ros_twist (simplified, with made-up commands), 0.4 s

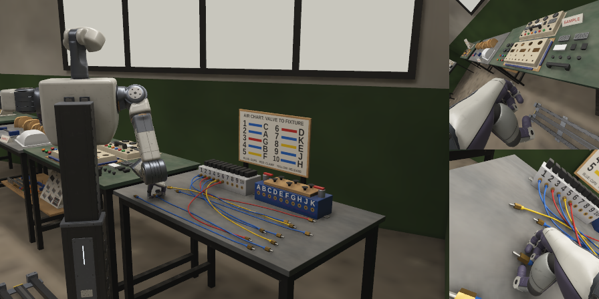R 289 -291 -5, 9 5 -99, 53 -85 0, 15, tips 17 26 106, 17 68 107, 7 43 74, -10 40 66, -21 39 60. L 502 254 317, 0 0 -100, -100 0 0, 15, tips 17 -25 106, 17 -68 107, 6 -44 74, -10 -40 66, -21 -39 60. Base. Camera -1789 -329 728, 96 -15 -22, -15 -99 0

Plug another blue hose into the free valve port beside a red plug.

right_twist: {linear: {x: 0.002, y: -0.001, z: -0.003}, angular: {x: 0.00, y: 0.00, z: 0.00}}
right_gripper: {position: 0.007}
right_thumb: {thumb_x: 0.000, thumb_y: 0.000, thumb_z: 0.000}
right_index: {index_x: 0.003, index_y: -0.008, index_z: -0.001}
right_middle: {middle_x: 0.000, middle_y: 0.000, middle_z: 0.000}
right_ring: {ring_x: 0.000, ring_y: 0.000, ring_z: 0.000}
right_little: {little_x: 0.000, little_y: 0.000, little_z: 0.000}
left_twist: {linear: {x: 0.000, y: 0.000, z: 0.000}, angular: {x: 0.00, y: 0.00, z: 0.00}}
left_gripper: {position: 0.016}
left_thumb: {thumb_x: 0.000, thumb_y: 0.000, thumb_z: 0.000}
left_index: {index_x: 0.000, index_y: 0.000, index_z: 0.000}
left_middle: {middle_x: 0.000, middle_y: 0.000, middle_z: 0.000}
left_ring: {ring_x: 0.000, ring_y: 0.000, ring_z: 0.000}
left_little: {little_x: 0.000, little_y: 0.000, little_z: 0.000}
cmd_vel: {linear: {x: 0.000, y: 0.000}, angular: {z: 0.000}}
